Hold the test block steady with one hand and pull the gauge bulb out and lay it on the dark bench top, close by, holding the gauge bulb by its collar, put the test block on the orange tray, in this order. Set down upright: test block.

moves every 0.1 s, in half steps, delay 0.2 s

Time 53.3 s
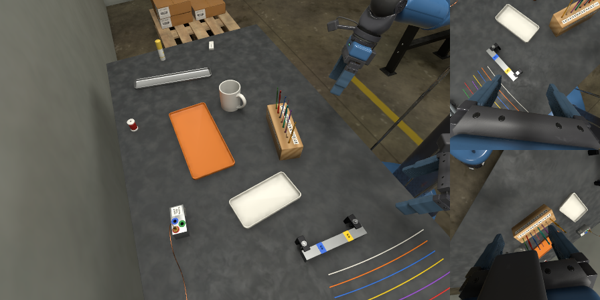C554 R574630403469594483476475406094e663596444 L592630316456588516550509586094e688597337

hold
R491494496499504498500 L490496504501500502500
R477486493495510496495 L476488510502498503491
R451472486492520491500 L452476521503498505500
R425458478487532487492 L427466534505498508483
R408448473485540483500 L410458540507496512500
R401444470486542481496 L400454544508494514493
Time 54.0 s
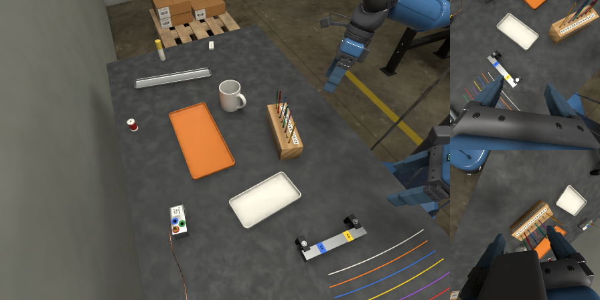C554 R567625400471594482464472411086e656597441 L584626319453587517549509587078e685597336

R399442471486542481500 L398450545510496512500
R401440470486544481496 L400448544510496512492
R401440470486544481500 L401448545510496515500
R402440472487544480496 L403450544510496515493
R402440472489544479500 L400448544508496514500
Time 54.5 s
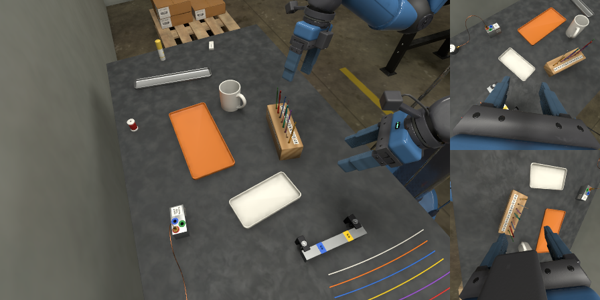C554 R539610392481596479427472438078e621592428 L557613331443579522544507589062e666593333

R401440470490544480497 L400448544508496514492
R401440470490544480500 L400450544508496514500
R401440470492544479496 L400450544510496512492
R406444471493542481500 L403450542510496512500
R413448474494540483500 L408452541508496514500
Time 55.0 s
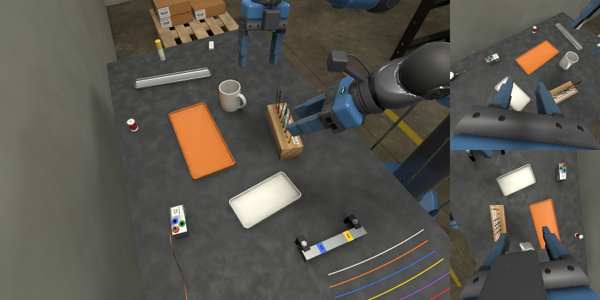C554 R512594384491597475404485476067e590572420 L529600343433570526540505592040e646585334

R427454477495534484500 L411452539508496514493
R447466484496524490500 L413452538510496512500
R469480491498514497500 L424460533509496511500
R486492497499506498500 L445470525505498508500
L471482514503498505500
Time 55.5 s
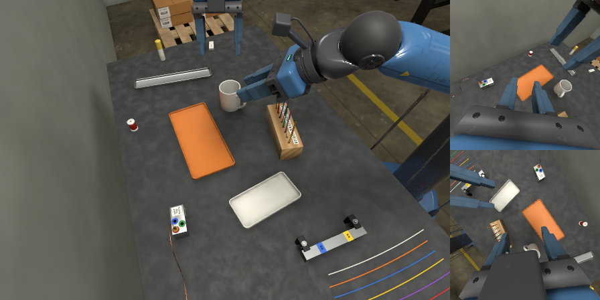C554 R492582378498596473400500507067e570543415 L503587354425559529537501593032e627571338

L489492505
L499498498501500502497
hold
L502500499
hold
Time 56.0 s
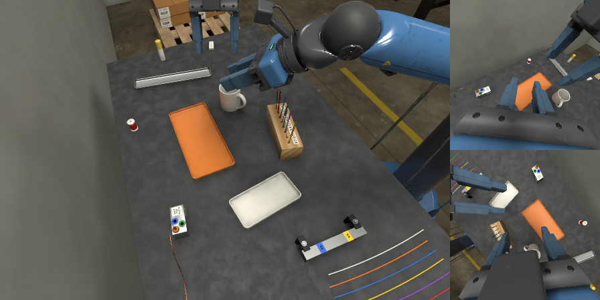C554 R491581378498596473400500508067e568539415 L497584357423556530536499593032e622565339

hold
hold
hold
hold
hold
hold
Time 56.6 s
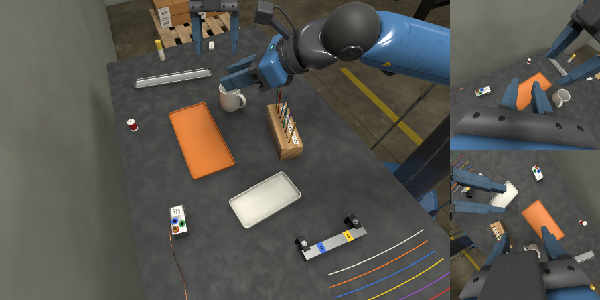C554 R491582378498596473400500508067e568539415 L497584357423556530536500593029e622565339

B501499501
B503497504
B507493510
B512489515
B517485520
B520482524
